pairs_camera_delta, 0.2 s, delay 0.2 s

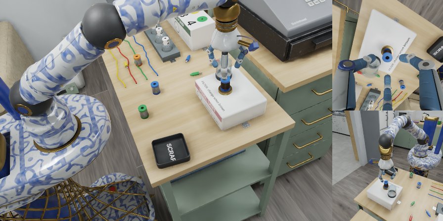R 191 -136 880, 15 66 73, -95 31 -9, 62, tips 0 -39 147, 34 19 146, -34 19 146. Base. Camera 1608, -15 -66 -74

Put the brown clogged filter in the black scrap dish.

position x=+5 y=+23 z=+26 rotation rx=+0.0 ry=+0.1 rz=+0.1 grip=-11 thumb thumb_x=+0 thumb_y=+7 thumb_z=+0 index index_x=-4 index_y=-2 index_z=+0 middle middle_x=+4 middle_y=-2 middle_z=+0 | base forward=+0 left=+0 turn_left=+0.0
